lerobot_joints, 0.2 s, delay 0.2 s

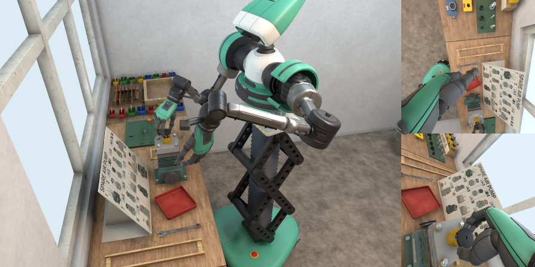R joints 21 15 -25 126 15 -97 3, 440 -86 247, 10 -12 -99, 87 49 3, 39, tips 16 19 125, 24 72 126, 6 73 125, -10 42 57, -22 42 52. L joints 95 71 -71 90 -69 91 -49, 501 301 450, 32 -85 -41, 8 -41 91, 10, tips 69 -88 87, 29 -109 120, 5 -116 127, -18 -110 121, -41 -93 104. Torso joints 381. Base. Camera 769 1110 1057, -32 -77 -56, -91 40 -4
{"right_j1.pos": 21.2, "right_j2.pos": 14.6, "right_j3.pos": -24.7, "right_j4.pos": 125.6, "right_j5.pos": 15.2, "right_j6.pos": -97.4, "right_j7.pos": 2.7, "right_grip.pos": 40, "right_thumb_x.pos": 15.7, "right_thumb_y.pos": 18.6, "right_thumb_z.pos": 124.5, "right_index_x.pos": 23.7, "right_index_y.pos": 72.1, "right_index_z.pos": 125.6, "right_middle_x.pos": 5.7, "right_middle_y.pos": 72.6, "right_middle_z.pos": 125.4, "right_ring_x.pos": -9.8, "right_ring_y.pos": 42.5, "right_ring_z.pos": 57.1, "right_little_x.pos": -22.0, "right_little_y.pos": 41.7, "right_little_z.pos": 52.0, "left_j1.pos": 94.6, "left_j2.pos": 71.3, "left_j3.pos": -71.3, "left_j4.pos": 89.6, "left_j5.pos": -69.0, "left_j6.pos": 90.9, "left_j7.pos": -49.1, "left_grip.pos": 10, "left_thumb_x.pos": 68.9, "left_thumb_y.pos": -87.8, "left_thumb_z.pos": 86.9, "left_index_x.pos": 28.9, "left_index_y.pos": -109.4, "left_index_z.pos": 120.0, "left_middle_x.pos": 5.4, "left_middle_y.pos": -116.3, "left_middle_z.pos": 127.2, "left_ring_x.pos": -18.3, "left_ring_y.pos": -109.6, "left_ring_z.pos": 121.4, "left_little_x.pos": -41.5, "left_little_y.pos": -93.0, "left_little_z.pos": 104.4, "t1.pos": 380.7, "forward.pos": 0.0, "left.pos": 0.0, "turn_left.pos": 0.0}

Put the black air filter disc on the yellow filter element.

{"right_j1.pos": 20.8, "right_j2.pos": 14.3, "right_j3.pos": -25.6, "right_j4.pos": 124.6, "right_j5.pos": 14.4, "right_j6.pos": -95.9, "right_j7.pos": 3.0, "right_grip.pos": 25, "right_thumb_x.pos": 14.7, "right_thumb_y.pos": 25.7, "right_thumb_z.pos": 123.5, "right_index_x.pos": 23.7, "right_index_y.pos": 70.0, "right_index_z.pos": 125.5, "right_middle_x.pos": 5.5, "right_middle_y.pos": 66.8, "right_middle_z.pos": 124.1, "right_ring_x.pos": -9.9, "right_ring_y.pos": 42.5, "right_ring_z.pos": 58.2, "right_little_x.pos": -21.0, "right_little_y.pos": 40.7, "right_little_z.pos": 53.2, "left_j1.pos": 94.6, "left_j2.pos": 71.3, "left_j3.pos": -71.3, "left_j4.pos": 89.6, "left_j5.pos": -69.0, "left_j6.pos": 90.9, "left_j7.pos": -49.0, "left_grip.pos": 10, "left_thumb_x.pos": 68.3, "left_thumb_y.pos": -87.2, "left_thumb_z.pos": 86.9, "left_index_x.pos": 28.8, "left_index_y.pos": -109.6, "left_index_z.pos": 120.0, "left_middle_x.pos": 5.4, "left_middle_y.pos": -116.5, "left_middle_z.pos": 127.2, "left_ring_x.pos": -18.3, "left_ring_y.pos": -109.8, "left_ring_z.pos": 121.3, "left_little_x.pos": -41.3, "left_little_y.pos": -92.6, "left_little_z.pos": 104.5, "t1.pos": 380.7, "forward.pos": 0.0, "left.pos": 0.0, "turn_left.pos": 0.0}
